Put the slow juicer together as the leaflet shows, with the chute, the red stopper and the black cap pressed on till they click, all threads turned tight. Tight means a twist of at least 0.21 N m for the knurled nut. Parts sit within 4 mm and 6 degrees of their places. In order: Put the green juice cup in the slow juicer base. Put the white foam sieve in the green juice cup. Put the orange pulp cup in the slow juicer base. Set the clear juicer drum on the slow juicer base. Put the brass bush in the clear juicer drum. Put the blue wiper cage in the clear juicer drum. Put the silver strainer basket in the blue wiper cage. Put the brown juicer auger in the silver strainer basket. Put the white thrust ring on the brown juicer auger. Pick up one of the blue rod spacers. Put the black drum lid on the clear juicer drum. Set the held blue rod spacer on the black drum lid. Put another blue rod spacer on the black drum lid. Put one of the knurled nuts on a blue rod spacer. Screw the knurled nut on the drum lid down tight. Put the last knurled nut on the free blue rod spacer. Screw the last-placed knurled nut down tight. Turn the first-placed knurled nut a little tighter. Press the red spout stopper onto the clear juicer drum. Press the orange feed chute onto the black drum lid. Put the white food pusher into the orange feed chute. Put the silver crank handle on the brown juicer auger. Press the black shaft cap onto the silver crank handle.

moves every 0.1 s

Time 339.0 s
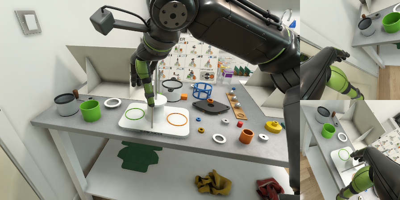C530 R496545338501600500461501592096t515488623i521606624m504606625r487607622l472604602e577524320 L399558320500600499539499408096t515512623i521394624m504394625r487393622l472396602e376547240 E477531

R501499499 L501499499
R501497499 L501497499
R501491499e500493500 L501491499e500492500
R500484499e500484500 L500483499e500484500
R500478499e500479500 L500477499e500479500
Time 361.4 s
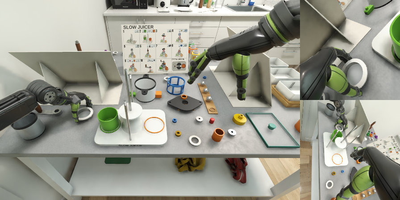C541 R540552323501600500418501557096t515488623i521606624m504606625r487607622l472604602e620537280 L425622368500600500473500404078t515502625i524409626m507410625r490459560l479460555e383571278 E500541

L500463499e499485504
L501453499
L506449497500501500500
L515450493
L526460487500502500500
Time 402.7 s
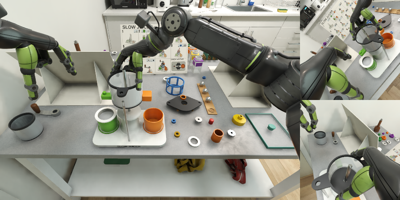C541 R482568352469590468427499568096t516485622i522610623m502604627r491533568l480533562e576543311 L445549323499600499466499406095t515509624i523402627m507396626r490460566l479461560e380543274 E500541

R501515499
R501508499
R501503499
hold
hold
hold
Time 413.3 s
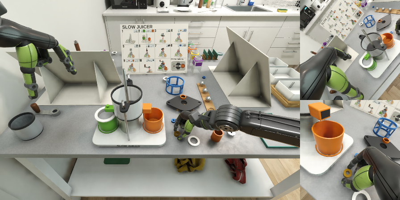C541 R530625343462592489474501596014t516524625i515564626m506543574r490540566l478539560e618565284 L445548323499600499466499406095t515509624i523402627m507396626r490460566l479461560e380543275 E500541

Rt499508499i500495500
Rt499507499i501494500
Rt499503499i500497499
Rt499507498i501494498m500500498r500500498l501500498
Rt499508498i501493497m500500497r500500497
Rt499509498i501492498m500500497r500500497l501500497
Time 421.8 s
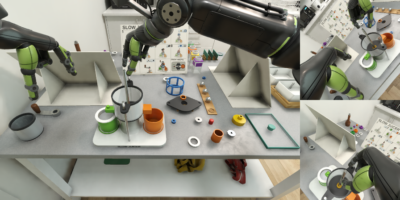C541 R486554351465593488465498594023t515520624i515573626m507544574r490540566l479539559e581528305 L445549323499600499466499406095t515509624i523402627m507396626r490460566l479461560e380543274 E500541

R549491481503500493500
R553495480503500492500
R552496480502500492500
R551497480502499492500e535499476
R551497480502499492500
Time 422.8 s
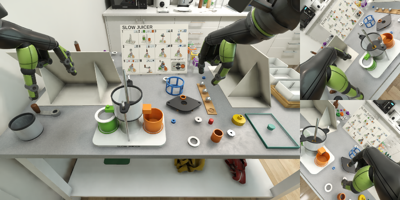C541 R541550332492600498464499593023t515520624i515573626m507544574r490540566l479539559e618530279 L445549323499600499466499406095t515509624i523402627m507396626r490460566l479461560e380543275 E500541

R543496483502500493500
R533497486501500494500
R521498491
hold
R501499499
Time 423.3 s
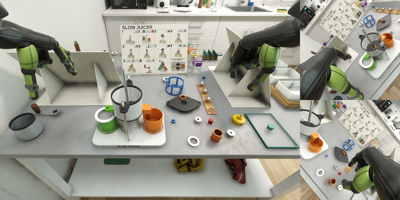C541 R557549326500600500464500593023t515520624i515573626m507544574r490540566l479539559e625533269 L445549323499600499466499406095t515509624i523402627m507396626r490460566l479461560e379543275 E500541

hold
hold
R500499499
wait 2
R499499499
hold
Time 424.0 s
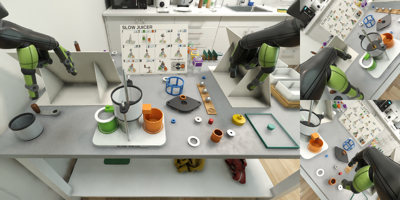C541 R556549326500600499465501593023t515520624i515573626m507544574r490540566l479539559e625533269 L445549323499600499466499406095t515509624i523402627m507396626r490460566l479461560e380543275 E500541

hold
hold
B501498504
B503492516
B506485534
B509478550
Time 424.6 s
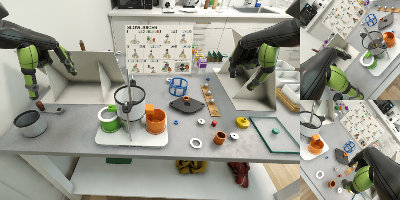C541 R557548326501600500465500593023t515520624i515573626m507544574r490540566l479539559e626533270 L445549323499600499466499406095t515509624i523402627m507396626r490460566l479461560e381543275 E500541

R504501501500500500500 B511472560
B512469565
B512470565
B511473559
B509478548
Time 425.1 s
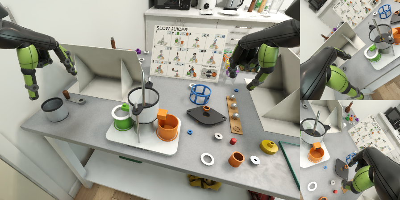C541 R556549326500600500465501593023t515520624i515573626m507544574r490540566l479539559e624533270 L445549323499600499466499406095t515509624i523402627m507396626r490460566l479461560e379543275 E500541

B507485534
B503493516
hold
hold
hold
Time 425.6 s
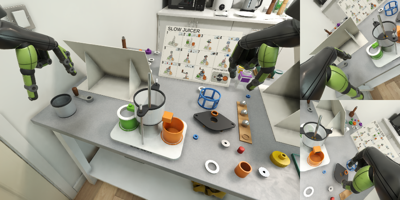C541 R556549326501600500464501593023t515520624i515573626m507544574r490540566l479539559e625533269 L445549323499600499466499406095t515509624i523402627m507396626r490460566l479461560e379543275 E500541

hold
hold
Ri500501500
Rt500494501i501508501m499500508
Rt500483501i502516501m498506527
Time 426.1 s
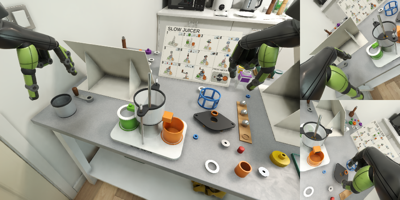C541 R556549326501600500465501593025t515519625i515576626m506544576r490540566l479539559e625533269 L445549323499600499466499406095t515509624i523402627m507396626r490460566l479461560e380543275 E500541

Rt500474500i505526500m497531546
Rt500474498i506524498m498553540
Ri506515497m501553522
Rm504530504
Rm503514499
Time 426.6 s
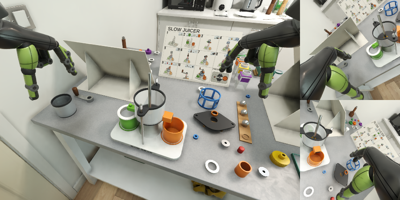C541 R556549326501600500465501593096t515489623i523606624m505601626r490540566l479539559e625533269 L445549323499600499466499406095t515509624i523402627m507396626r490460566l479461560e380543275 E500541

hold
Rm500504500
hold
R501501502500501500500
R504508512500503501500
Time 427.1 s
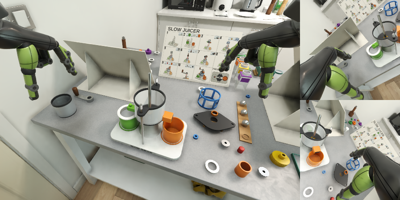C541 R557549328501600500466500594096t515488623i523606624m506607625r490540566l479539559e625533270 L445549323499600499466499406095t515509624i523402627m507396626r490460566l479461560e380543275 E500541

R507516523500504503500
R511522533500506504500 L500499499
R513525538500507505500
R513526539500508505500
R512526539500508504500
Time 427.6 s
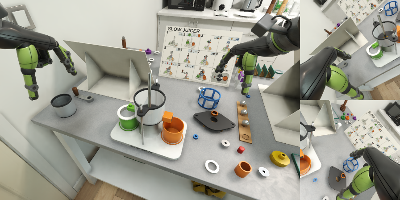C541 R562561344493600499476500597096t515488623i523606624m506607625r490540566l479539559e624539273 L445549323499600499466499406095t515509624i523402627m507396626r490460566l479461560e380543275 E500541

R512527539500508504500e495507511
R512527539500508505500
R512526539500508505500
R513526540500508504500
R513526540500508504500
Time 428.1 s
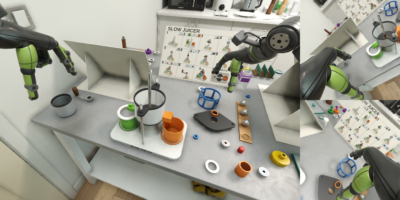C541 R569578368485599499492500600096t515488623i523606624m506607625r490540566l479539559e620544281 L445549323499600499466499406095t515509624i523402627m507396626r490460566l479461560e380543275 E500541

R512526540501508505500
R512526539501508505500
R512526538500508504500e483509520
R511526537500507504500e480509522
R509525530501506503500e483510517
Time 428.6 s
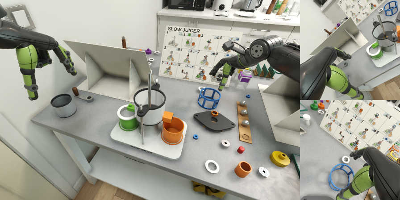C541 R575593389477597500505501600096t515488623i523606624m506607625r490540566l479539559e612550291 L445549323499600499466499406095t515509624i523402627m507396626r490460566l479461560e380543274 E500541

R505524516501504502500
R501518504
R500508500
R500501499
hold
hold
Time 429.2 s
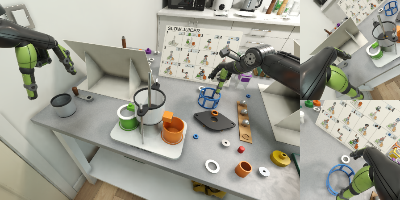C541 R576600392475597501507500600096t515488623i523606624m506607625r490540566l479539559e609553294 L445548323499600499466499406095t515509624i523402627m507396626r490460566l479461560e380543275 E500541

hold
hold
R499498499
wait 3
R500508499
R500517499
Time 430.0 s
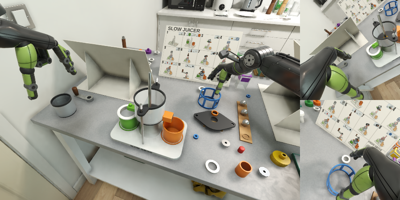C541 R576602392476597501507501600096t515488623i523606624m506607625r490540566l479539559e609553294 L445548323499600499466499406095t515509624i523402627m507396626r490460566l479461560e380543275 E500541

R500522499
R500521499
R500520498
R500517498
R500510499
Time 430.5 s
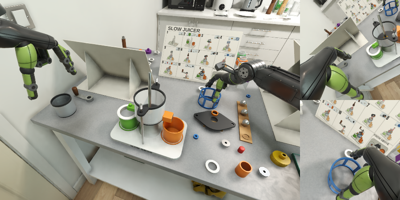C541 R576612391476597501507501600096t515488623i523606624m506607625r490540566l479539559e609559294 L445548323499600499466499406095t515509624i523402627m507396626r490460566l479461560e380543275 E500541

hold
R500499499
hold
Rt500509501i500495501m500495500
hold
Rt500508501i500493501m500495500
Rt500501500i500499500m500495500
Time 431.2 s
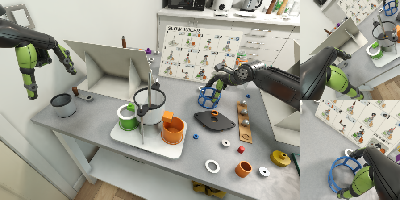C541 R576613392476597501507500600093t515494624i523601625m506602625r490540566l479539559e609559294 L445548323499600499466499406095t515509624i523402627m507396626r490460566l479461560e380543275 E500541

Rt500507501i500496501m500497500
Rt501514502i500494502m500495501r500500497l500500498
Rt501519502i500491502m500493501
Rr500500497l501500497
Rm500492501r500500497
Rt500517502r500500497l501501498
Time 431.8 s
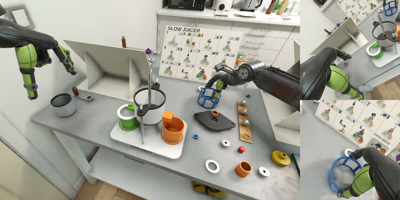C541 R576613392476597501507500600091t515496624i524601625m506602625r490540562l479539556e609559294 L445548323499600499466499406095t515509624i523402627m507396626r490460566l479461560e380543275 E500541

Rr500500497l500500498
R500496499 L500499498500501500500
R500484499r500501497l500500498 L500500497500504500500
R499469499 L499501496500508500500
R499456499e501481500 L498502494500512500500
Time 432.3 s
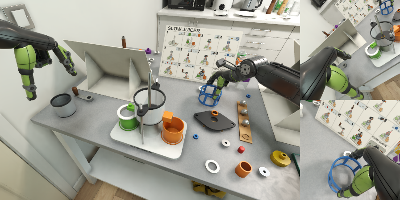C541 R576609392476597501507500600091t515496624i524601625m506602626r490541559l479540553e609557294 L445548322499600499462499408095t515509624i523402627m507396626r490460566l479461560e379544274 E500541

R498449498i499491502r500501498l500501498e499475500 L498502493501515500500
R495446496500499500500 L498502492500516499500
R489448492500498500500 L498502493500516499500
R481451488500497500500t501517501m500492500r499501499l500501499 L499502493500516500500
R474456484500495500500 L499502493500516500500
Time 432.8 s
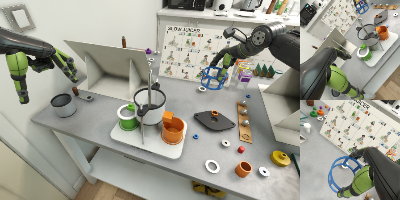C541 R571580389475597501505500600091t515496624i523602625m506602626r490542556l478541551e609545293 L444550319499600500435499424095t515509624i523402627m507396626r490460566l479461560e377547270 E500541

R469460480500494500500 L498502493500516500500
R465463478500494500500 L499502494500515500500
R464465478499494499500e494483500 L499502495500512500500
R464466478499494500500e491481503 L499501496500508500500
R464466477500494500500e491482502 L500500497500504500500
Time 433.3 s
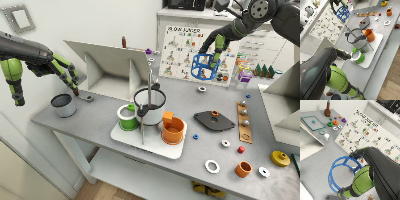C541 R554562379476597499495500600091t515496624i523602625m506602625r490542556l478541551e606536294 L443552317499600500419499441095t515509624i523402627m507396626r490460566l479461560e376549269 E500541

R464466477500493500500e489483503
R465465478500493500500e486483505
R464467477500494500500e485482505
R462471476500494500500e484484505 L500499499
R460476475499493500500e483484504
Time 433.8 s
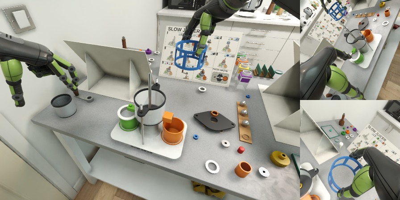C541 R535545367476597496484500599091t515496624i523602625m506602625r490542556l478541551e600527295 L444552316499600500418499443095t515509624i523402627m507396626r490460566l479461560e376550269 E500541

R457484473499492500500
R456490472500492501500
R455497472500492501500
R457504473500492500500
R465516478500494500500e489500506
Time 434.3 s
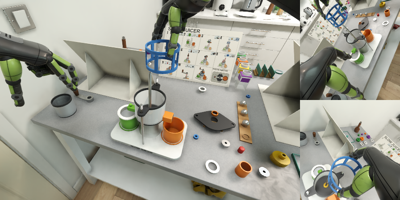C541 R508540352477597492468500595091t515496624i523602625m506602625r490542556l478541551e590522299 L443552316499600500418499443095t515509624i523402627m507396626r490460566l479461560e376549269 E500541

R476528484500496501500
R489539491
R498545497
R502539499
R502528499
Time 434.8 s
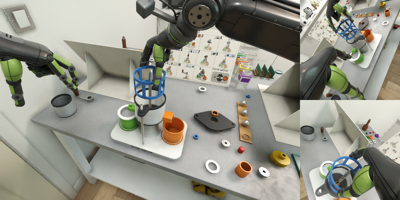C541 R501560347477597491465500594091t515496624i523602625m506602625r490542556l478541551e592530302 L444552316499600500418499443095t515509624i523402627m507396626r490460566l479461560e376549269 E500541

R501513498
R500503498
hold
hold
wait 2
R502499499 L502499499
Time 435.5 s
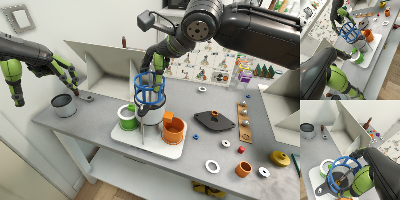C541 R501563347477597491465500594091t515496624i523602625m506602625r490542556l478541551e592532302 L443552316499600500418499443095t515509624i523402627m507396626r490460566l479461560e376550269 E500541

L503499499
R502499499
hold
hold
R499500498502499495500e494491500
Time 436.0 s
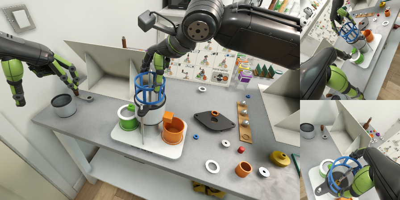C541 R502564347478597491465500594091t515496624i523602625m506602625r490542556l478541551e593532302 L444552316499600500418499443095t515509624i523402627m507396626r490460566l479461560e376549269 E500541

R497501497504499490500
R496501496504500489500
R496502497503500491500
R498502498502500495500
R501503499
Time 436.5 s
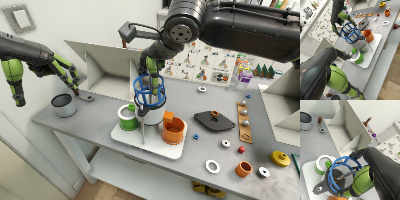C541 R500565347492600496464501593091t515496624i523602625m506602625r490542556l478541551e587526303 L444552317499600500418499443095t515509624i523402627m507396626r490460566l479461560e377549269 E500541

R500501498
R498500497
R496499497
R497499497
R500500498500500501500
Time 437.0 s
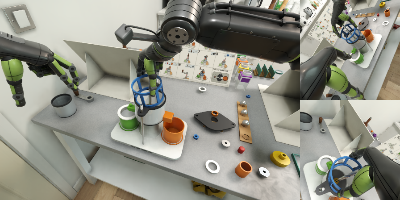C541 R499566346492600497464500593091t515496624i523602625m506602625r490542556l478541551e585526303 L444552316499600500418499443095t515509624i523402627m507396626r490460566l479461560e376549269 E500541

R503502499500500502500
R505503501499500505500
R507502501498500507500
R508502502497500508500
R508503502497500508500
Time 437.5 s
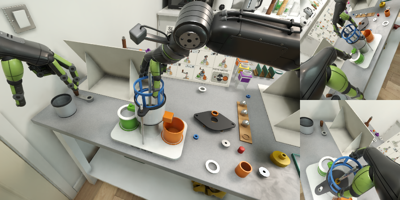C541 R501568347482598493464500593091t515496624i523602625m506602625r490542556l478541551e590531303 L444552317499600500418499443095t515509624i523402627m507396626r490460566l479461560e376549269 E500541

R506503501498500507500
R505504500498500505500
hold
hold
hold
hold
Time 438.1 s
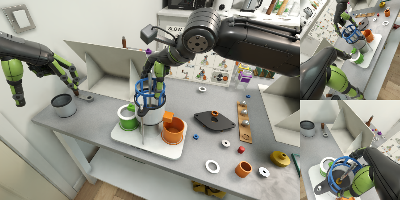C541 R502569347476597491464500593091t515496624i523602625m506602625r490542556l478541551e594534302 L444552316499600500418499443095t515509624i523402627m507396626r490460566l479461560e376549269 E500541

R501507499
R501515499
R501518499
R501515499
R501508499
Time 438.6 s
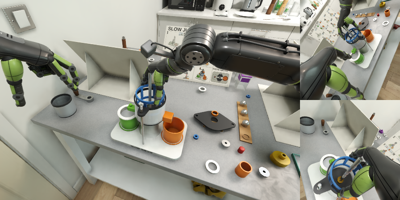C541 R502577347476597491464500593091t515496624i523602625m506602625r490542556l478541551e595538302 L444552316499600500418499443095t515509624i523402627m507396626r490460566l479461560e376549269 E500541

R501502499
L501498498
hold
Rt500513502i500493502m500494501 Lt500501500i500495499
Rt500504501i500498501m500498501
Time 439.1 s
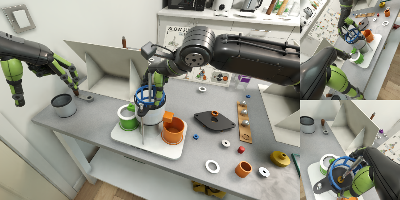C541 R502577347476597491464500593091t515495624i524602625m506602625r490542556l478541551e595538303 L444552316499600500418499443096t515510624i523399626m507396626r490460566l479461560e376549269 E500541

Rt500499500i500501500m500501500 Li500496499
Rt500497500i500503500m500503500
Rt500496500i500504499m500504500
Rt500492498r500500503l500499504
Rt500495499r500499504l500499503
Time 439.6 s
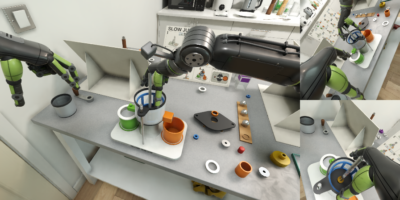C541 R502577347476597491464500593096t515488623i524606624m506606626r490542558l478541553e595538303 L444552316499600500418499443096t515510624i523397625m507396626r490460566l479461560e376549269 E500541

Rt500498499r500498507l501498505
Rr500500504l500500503
Ri500499500r500500504l500500503
R502497498r500500502l500500502 L500500501500499499500
R508489495501498499500r500500502e505492495 L493507510499495498500
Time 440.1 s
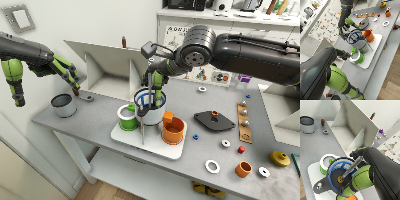C541 R502576347476597491464500593096t515487622i524605624m506606626r490541564l478540558e595538302 L443553317500600500419500441096t515510624i523397625m507396626r490460566l479461560e376550269 E500541

R516481491502495498500r500500502l501500501 L485514521498491497500
R529479485502491497500l501500501 L478521530498488496500
R540481479503488496500r500499501 L474525536498485496500
R545482476504486495500l500500501 L472526538497483495500
R546482475504486495500l500499501 L472526538497483495500
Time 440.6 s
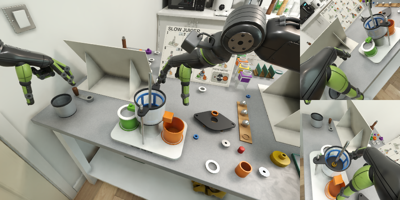C541 R518567339484598493448498586096t515488623i524605624m506606626r490540566l479540559e608536292 L432564333508600495435502424096t515510624i523397625m507396626r490460566l479461560e374555265 E500541

R546482475503486495500 L471526538497483495500e500507500
R545482476503486495500 L471526539498483495500e501505502
R545482476503486495500 L472526539498483495500
R546482475503486494500 L472527539498484495500
R545483475503486494500 L472527539498484496500
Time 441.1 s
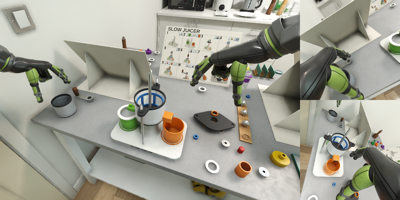C541 R545557325495600497426499568096t515488623i524605624m506606626r490540566l478539560e623539275 L414581357521598494464502407096t515510624i523397625m507396626r490460566l479461560e376559268 E500541

R542483477503486495500e516503471 L471526538497483496500
R534486481502489496500 L472525538497483495500
R525490486501492497500 L474525535498484495500
R513495493 L481523526499488497500
L489518516500493498500
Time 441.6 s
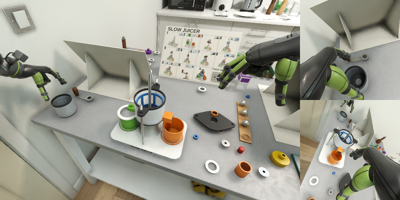C541 R559552318500600500417500556096t515488623i524605624m506606626r490540566l478539560e629541264 L402595374530595496489499401096t515510624i523397625m507396626r490460566l479461560e381563278 E500541

L495509507
L499502502
R501499498
hold
hold
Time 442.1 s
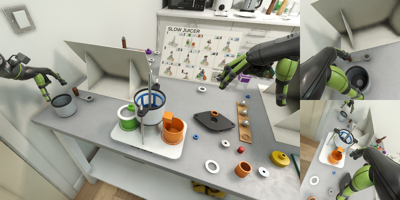C541 R559552318501600500417501556096t515488623i524605624m506606626r490540566l478539560e629541264 L401596375530595497491499400096t515510624i523397625m507396626r490460566l479461560e382564279 E500541

hold
L500498499
R499499499
L500498499
R500499499
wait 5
L500507499
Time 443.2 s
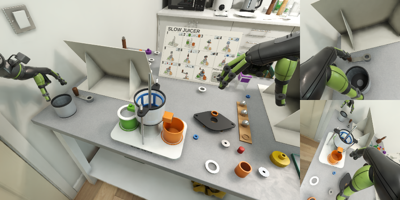C541 R559552318501600500417501556096t515488623i524605624m506606626r490540566l478539560e629541265 L401596375530595497491500400096t515510624i523397625m507396626r490460566l479461560e382564279 E500541

L500517499
L500521499
L500521499500499500500
L500520499
L501517499
